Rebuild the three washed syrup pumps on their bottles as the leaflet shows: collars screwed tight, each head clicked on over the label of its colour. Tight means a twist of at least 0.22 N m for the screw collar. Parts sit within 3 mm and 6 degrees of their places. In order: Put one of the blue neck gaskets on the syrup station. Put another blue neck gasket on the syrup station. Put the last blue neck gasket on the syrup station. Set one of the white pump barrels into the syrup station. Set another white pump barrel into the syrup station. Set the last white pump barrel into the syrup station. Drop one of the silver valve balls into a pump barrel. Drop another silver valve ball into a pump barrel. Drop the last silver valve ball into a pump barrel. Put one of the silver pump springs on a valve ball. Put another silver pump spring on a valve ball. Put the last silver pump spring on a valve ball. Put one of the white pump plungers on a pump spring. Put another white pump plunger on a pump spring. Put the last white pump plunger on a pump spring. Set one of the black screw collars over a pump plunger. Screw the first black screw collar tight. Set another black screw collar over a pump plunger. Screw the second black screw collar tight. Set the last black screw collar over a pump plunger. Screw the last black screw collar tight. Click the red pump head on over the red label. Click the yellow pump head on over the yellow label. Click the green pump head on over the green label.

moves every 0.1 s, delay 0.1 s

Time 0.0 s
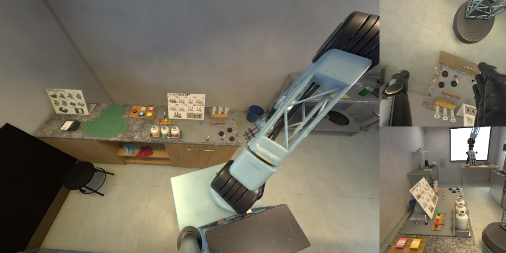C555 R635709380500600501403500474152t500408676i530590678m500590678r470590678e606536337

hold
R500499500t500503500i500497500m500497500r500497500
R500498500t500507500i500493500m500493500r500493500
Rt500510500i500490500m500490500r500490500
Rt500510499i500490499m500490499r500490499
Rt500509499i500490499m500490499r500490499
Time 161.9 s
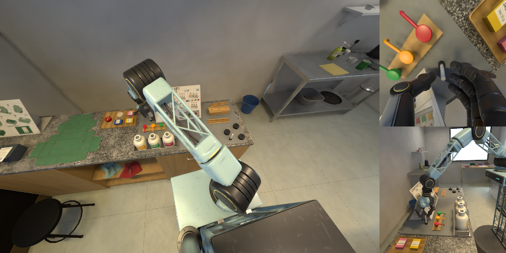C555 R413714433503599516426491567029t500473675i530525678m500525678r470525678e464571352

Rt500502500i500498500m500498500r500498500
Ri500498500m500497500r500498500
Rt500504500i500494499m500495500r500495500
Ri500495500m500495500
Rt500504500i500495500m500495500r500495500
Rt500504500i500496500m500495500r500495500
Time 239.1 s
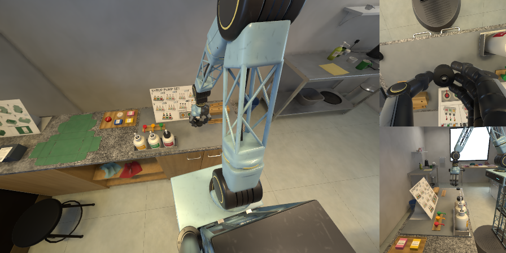C555 R518680389503600501400503498046t500467676i530527677m500537678r470527677e533514328

R445487484498460501500
R445488485497461501500
R444488484498460501500
R444489483498459501500
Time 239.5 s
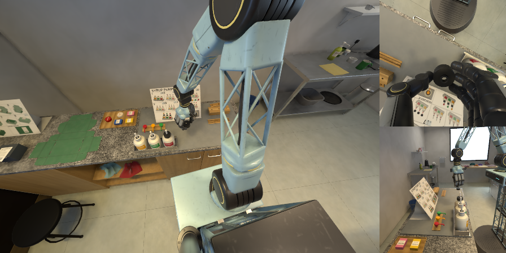C555 R495674382504600500418503443046t500467676i530527677m500537678r470527677e530512324

R444489484498459501500
R445490485497458501500
R444491484497457501500e487505508
R445493483498456501500
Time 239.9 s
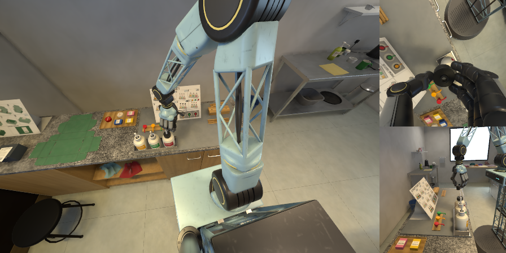C555 R471669375504600499466501406046t500467676i530527677m500537678r470527677e526513325

R447493484498456502500
R450495486498456502500
R454497487498457502500
R459499487498459501500
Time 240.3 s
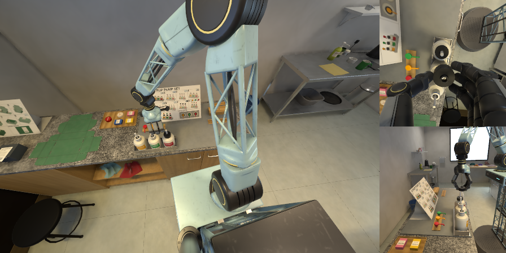C555 R449667368503600499531498405046t500467676i530527677m500537678r470527677e520517330

R467501490498462501500
R476505493498470501500
R484509495499479501500
R490511497500488501500
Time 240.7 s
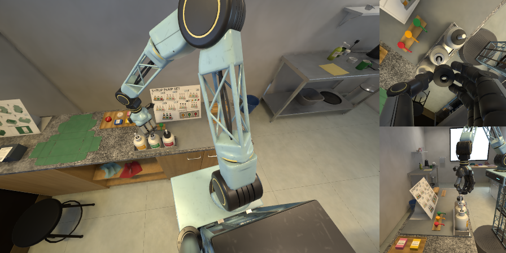C555 R434667363504600498576496435046t500467676i530527677m500537678r470527677e516523339

R496511498500495501500
R500508500
hold
hold
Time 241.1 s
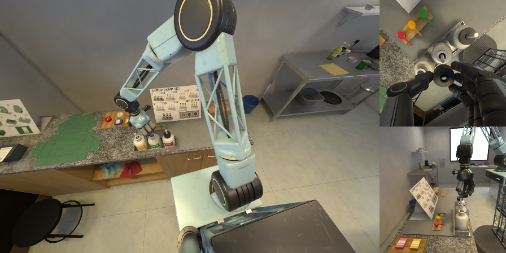C555 R432672362503600498583496444046t500467676i530527677m500537678r470527677e514526342

R500500499
hold
hold
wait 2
R501501503
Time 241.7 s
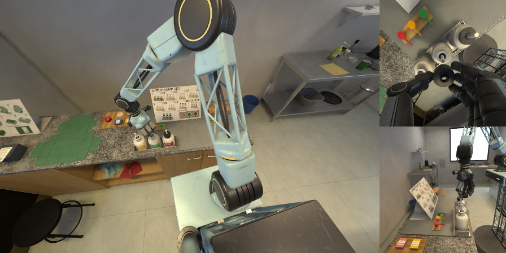C555 R432672362503600498582496444046t500467676i530527677m500537678r470527677e513526342

R503502506
R506505510499500499500
R508508513
R507511513499500499500
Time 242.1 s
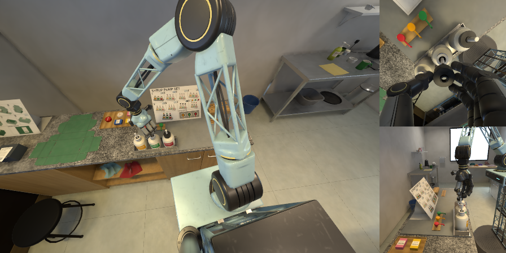C555 R433673365504600497582495444046t500467676i530527677m500537678r470527677e514527344

R505512509500500499500
R503511504
R501509501
R500508501
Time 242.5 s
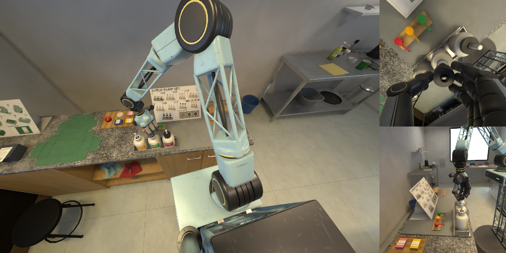C555 R435678369505600497582494444046t500467676i530527677m500537678r470527677e513530348

R500507500
R500506500
R501505499
R501503500
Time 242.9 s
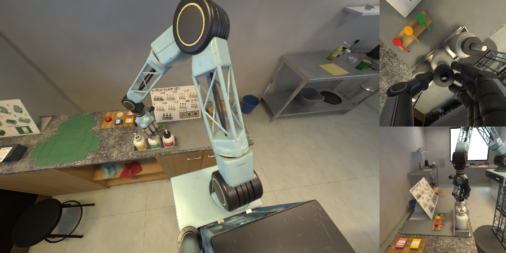C555 R435681369505600497582494444046t500467676i530527677m500537678r470527677e512531349

hold
R500500500
hold
R500501500
R500504500
R500508500e494503501
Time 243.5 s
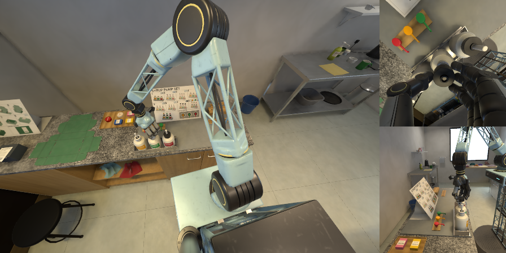C555 R435682369505600497582494444046t500467676i530527677m500537678r470527677e512532349

R501512500
R500513499
R501511500
R501507500
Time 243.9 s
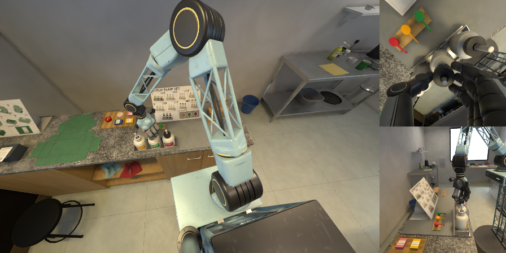C555 R435686369505600497582494444046t500467676i530527677m500537678r470527677e509534351

R500504500
hold
R500500500
hold
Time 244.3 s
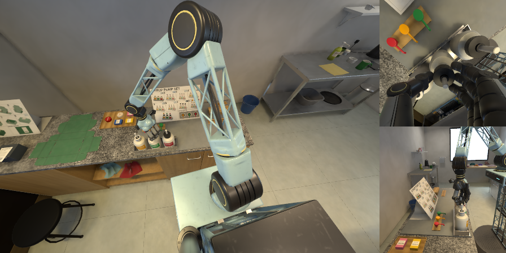C555 R435689369505600497582494444046t500467676i530527677m500537678r470527677e508535352

Rt500506499m500490498
R500501500t500502500m500497500
Rt500499500m500501500
R500502500i500501500r500501500
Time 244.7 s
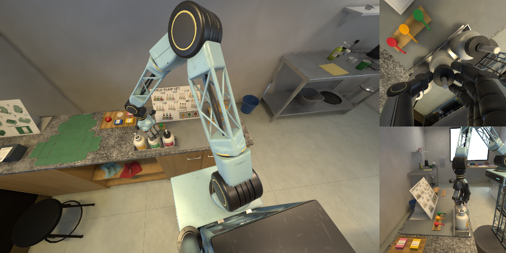C555 R435689369505600497582494444048t500466676i530527677m500537679r470527677e508535352

R501502500500499500500t500499500i500502500m500501500r500502500
R501502500500497500500t500499500m500501500
R501501499500495501500t500497500i500504500m500503500r500504500
R501502499501491502500t500493500i500509501m500506500r500509501
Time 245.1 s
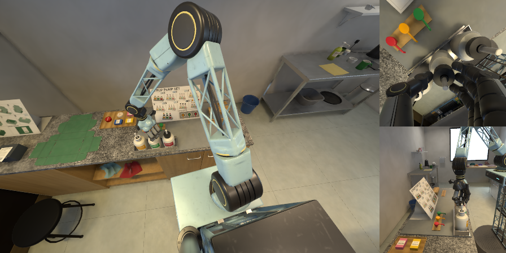C555 R435690369505600497584494446051t500465676i530529677m500539679r470528677e508535352

R502503500501487503500t500494500i500509501m500504500r500509501e510503507
R502503500501486503500i500507501m500502500r500507501e516506513
R503503500501487503500m500499499r500504500e517507515
R502502499501491502500i500502500m500498499e514506513
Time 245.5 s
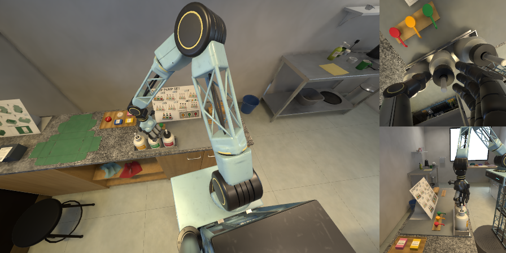C555 R436691369501600499592498462060t500459676i530537678m500543679r470537678e512536355

R500501499500494501500m500497500
Rm500497500
hold
hold
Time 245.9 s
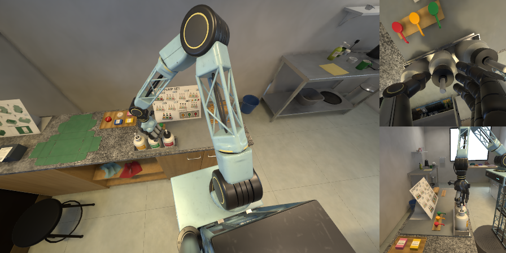C555 R436691368500600500595500469057t500459676i530539678m500540678r470539678e516539359

R501500500500502501500t500504500i500497500m500497500r500497500
R501500500500504501500t500507500i500493500m500494500r500493500
R501500500500507500500t500510500i500490500m500491500r500490500
R500500499500510500500t500511500i500489500m500489500r500489500
R500500500500517500500t500502499i500501500m500501500r500501500
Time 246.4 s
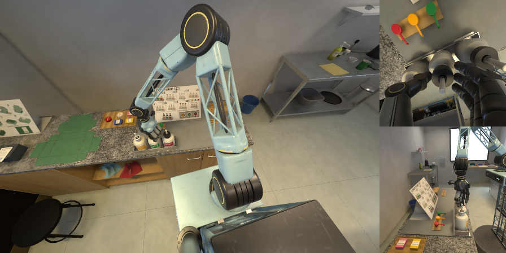C555 R436691368499600500593500464049t500463676i530533678m500535678r470533678e515538358

R501500500500526500500t500503499i500503500m500498499r500503500
R501500499500537499500t500506497i500503499m500497498r500503499
R501500499500546499500t500507498m500496499
R501500500501551500500t500509498i500497499m500495499r500497499
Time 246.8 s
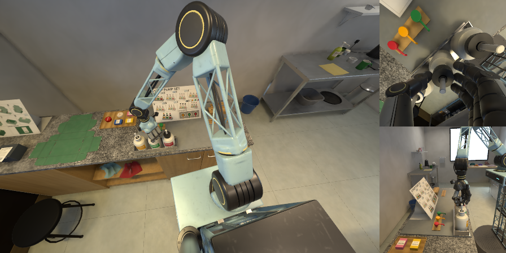C555 R436691368499600499574500432048t500464676i530532678m500535678r470532678e512536354

R501500499501552500500r500498500
R501500499500553500500i500498500m500494499
R500500499500553500500
R500500499500553500500
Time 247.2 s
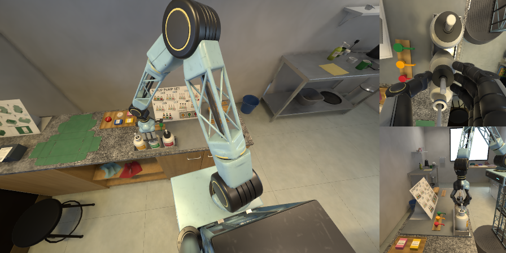C555 R436692369499600500507500400047t500465676i530530677m500535678r470530677e505532346

R500499498500553499500
R500500499500554499500
R500500499500555500500
R500500499500555500500
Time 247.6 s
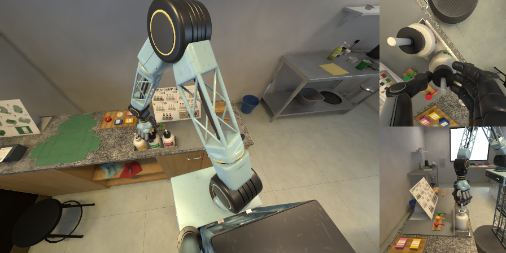C555 R436692368500600500434500425047t500465676i530529677m500535678r470530677e497529337

R499500499500555500500
R499500499500555499500
R499500499500556499500e480499476
R499500500501556500500
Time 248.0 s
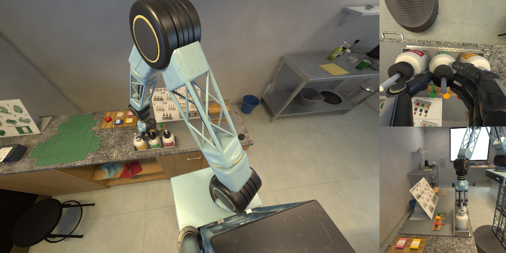C555 R436692368500600499400500496047t500465676i530529677m500536678r470529677e491528330

R500500500501556500500
R500500500500555500500
R500500501500555500500
R500500501500556499500
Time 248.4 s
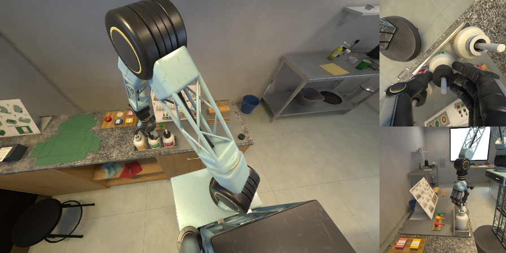C555 R436692368499600500429500571047t500465676i530529677m500536678r470529677e483528321

R500500501500556499500
R500500501500555499500
R501500501501554500500
R501500501501553500500e480506478
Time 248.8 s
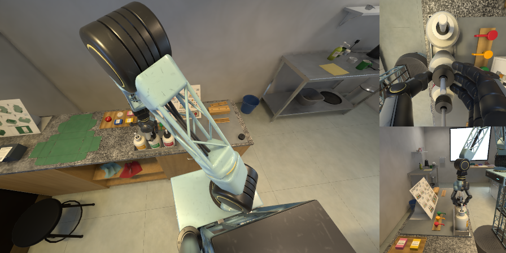C555 R436692368500600499503501600047t500465676i530529677m500536678r470529677e476529313

R501500501500553500500
R501500501500553499500
R501500501500553499500
R501500500500552500500
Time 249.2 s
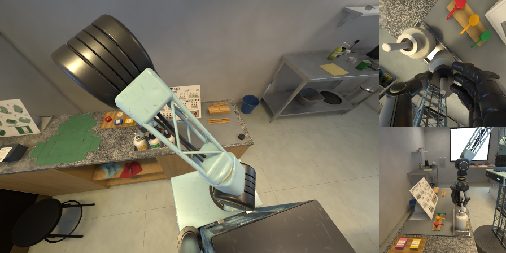C555 R436692368499600500573501568047t500465676i530529677m500535678r470529677e468532304

R502500500500552500500
R502500500500551500500
R501500499500550499500e480514477
R501500499500550499500
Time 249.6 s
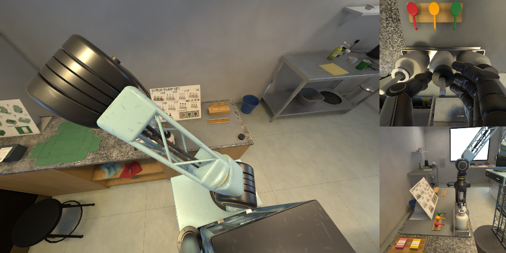C555 R436692368499600500600501498047t500465676i530529677m500535678r470529677e461537296

R501500499500550499500
R501501499500549500500
R501500499500537500500
R501500499500518500500
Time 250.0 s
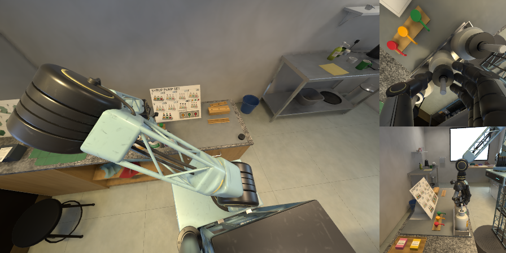C555 R436692369499600500573500432047t500465676i530529677m500535678r470529677e453543287

hold
R501500499500500500500
hold
hold
R501500499500497500500t500504499m500497499
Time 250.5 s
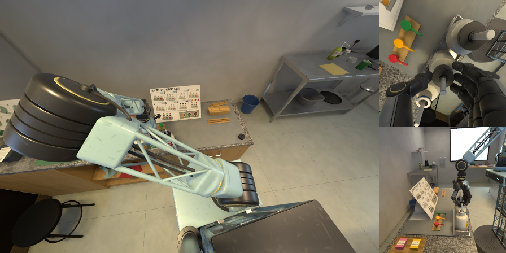C555 R436692369499600500561500420047t500465676i530529677m500535678r470529677e452544286

R501500498500495500500t500500501m500499500
R501500498500493500500t500499500i500501500m500501500r500501500
R501500499500490499500
R501500500500482499500t500499499i500502500m500502500r500502500e503497504
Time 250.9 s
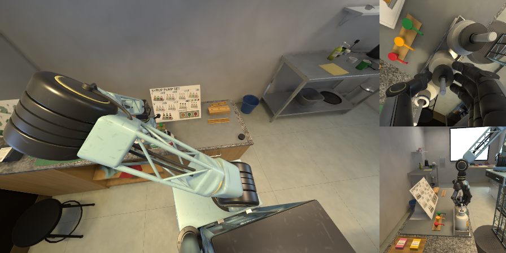C555 R436692368499600500565501424049t500463676i530529677m500536678r470530677e452543286

R500500500500474500500i500502500r500502500
R501500500500464500500t500496500i500506500m500505500r500506500
R501500500500455500500t500495500i500507501m500503500r500507501
R500500500499451500500i500506501
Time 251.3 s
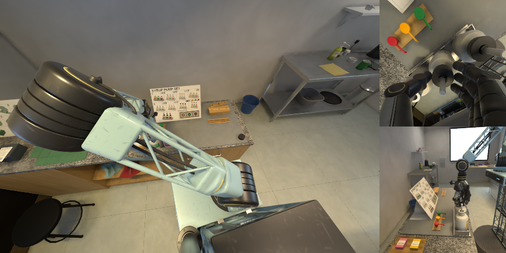C555 R436692368500600500588500452053t500462676i530532677m500538678r470532677e455541290

R500499500499450500500t500498500i500504501m500499500r500504501e517488519
R500499500500450501500m500499500r500502500
R501499500500450501500
R501499500500449500500i500501500
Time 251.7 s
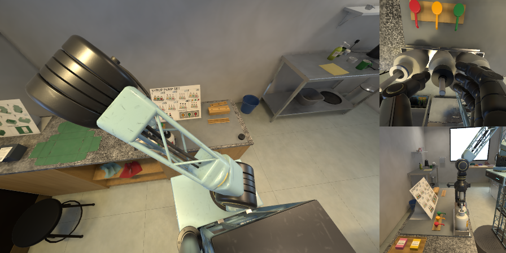C555 R436692368500600500597500523058t500458676i530538678m500539678r470538678e463535298

R500500500500448500500
R499500500499448500500
R501500500499448500500
R501500500500447501500e516494519
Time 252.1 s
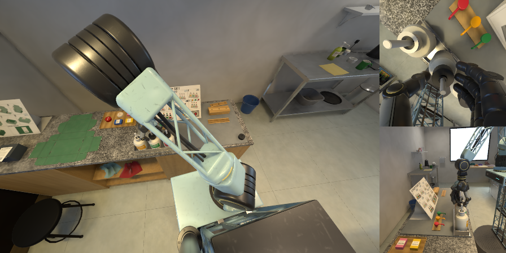C555 R436692368500600500554500584058t500458676i530539678m500539678r470539678e470532307

R500499500500446501500
R500499500500445500500
R501500500499445500500
R501500500499445500500
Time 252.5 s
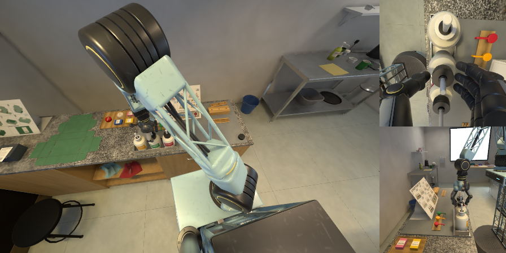C555 R436692368500600501478499597058t500458676i530539678m500539678r470539678e477529315

R500499500500445500500
R500499500500444500500
R500500500499444500500
R501500501499445500500
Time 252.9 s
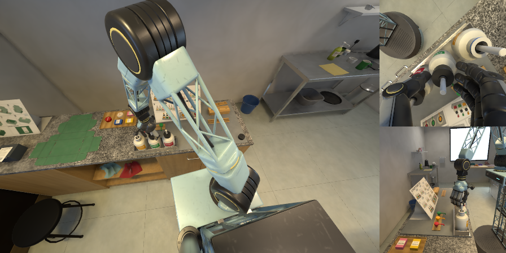C555 R436692368500600501413500550058t500458676i530539678m500539678r470539678e485528323

R501500501499445500500
R500500500500445501500
R500500500500445501500e516502518
R501500500500445500500
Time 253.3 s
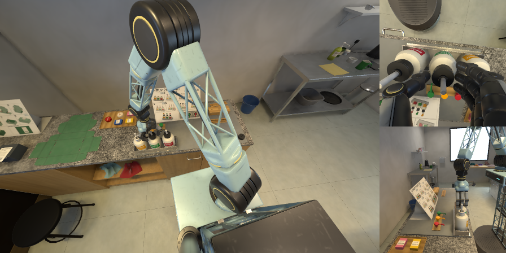C555 R436692368500600500404500471058t500458676i530539678m500539678r470539678e492529332

R500500499500444500500
R500500500499445500500
R501500500499446500500
R500500500500447500500
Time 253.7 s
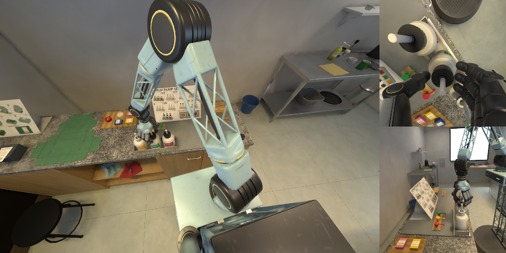C555 R436692368500600500456500410058t500458676i530539678m500539678r470539678e499530340

R500500500500447500500
R500500500500448500500
R501500501499448500500e517509519
R500500500499449501500
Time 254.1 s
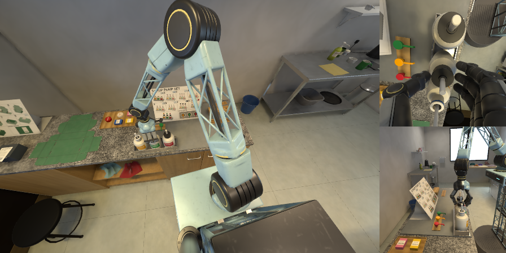C555 R436692368500600500532500405058t500458676i530539678m500539678r470539678e507533349

R500500499500450501500
R500500500500450500500
R500500500500461500500
R500500500500481500500
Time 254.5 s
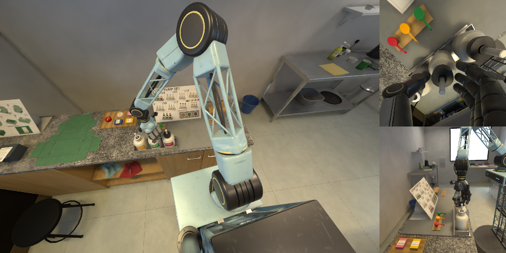C555 R436692368500600500588500453058t500458676i530539678m500539678r470539678e514538357

R500500500500495500500
hold
hold
R500500500500502500500t500504500i500496500m500497500r500497500
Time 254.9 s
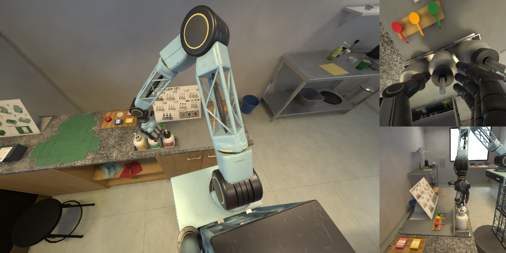C555 R436692368500600500595500469058t500458676i530539678m500539678r470539678e516539359

R500499499500505500500t500507500i500493500m500493500r500493500
R500500500500507500500t500510500i500490500m500490500r500490500
R501500500500510500500t500511500i500490500m500489500r500489500
R501500500500517500500t500501500i500501500m500500499r500501500
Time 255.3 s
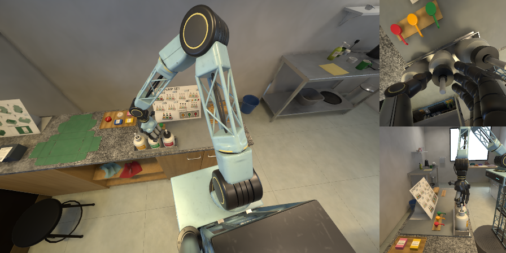C555 R436692368500600500593500463048t500463676i530533678m500535678r470533678e515539359

R501500500500526500500t500503499i500502500m500498499r500503500
R501500500500537500500t500506497i500502499m500497498r500503499
R500500500500546500500m500497499
R501500500500551500500t500509498i500496499m500494499r500496499
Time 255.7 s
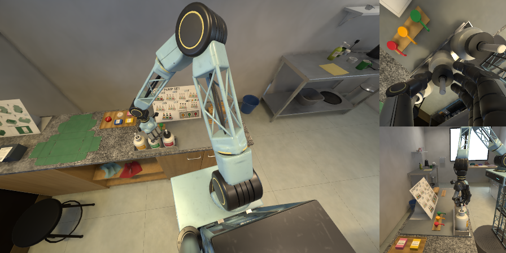C555 R436692368500600500574500432048t500464676i530531678m500535678r470532678e512536355

R501500500500552500500r500497500
R501500499500553500500m500493499
R501500499500553500500
R501500499500553499500
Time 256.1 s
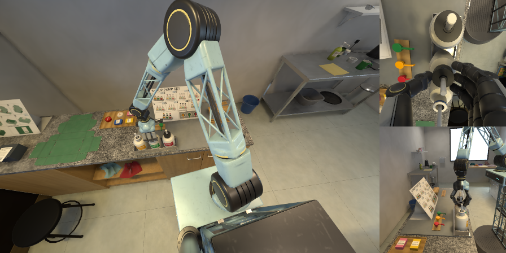C555 R436692368499600500506500400046t500465676i530528677m500535678r470529677e505532347

R500500499500553499500e479493476
R500500498501553499500
R500500498501554500500
R500500499500555500500
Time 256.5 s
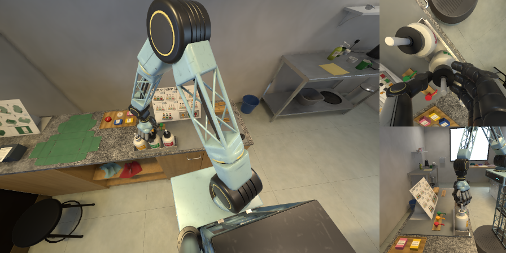C555 R436692368500600500434500425046t500465676i530528677m500535678r470529677e497530337

R500500499500556500500
R499500499500556499500
R499500499500555499500
R499500499500555500500
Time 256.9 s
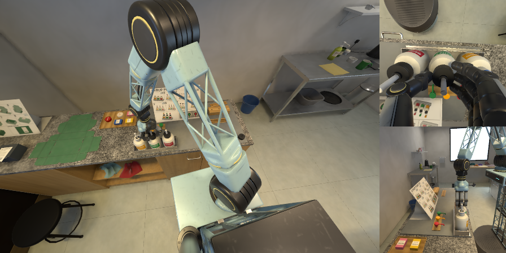C555 R436692368499600500400499497046t500465676i530528677m500535678r470529677e490528330

R500500500501556500500
R499500500500556499500
R499500500500556499500
R500500501500555500500e479503477
